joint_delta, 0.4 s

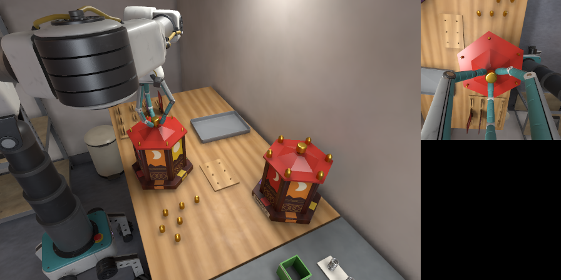R joints 103 55 -105 116 -85 83 90, 416 -180 227, 0 0 -100, -87 50 0, 26, tips 0 -18 200, 16 9 200, -18 10 200. Torso joints 442. Camera 254 -837 674, 38 68 -63, 88 -48 1

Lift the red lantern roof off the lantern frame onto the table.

R521499499499518510498483t500511496i488493495m512493495
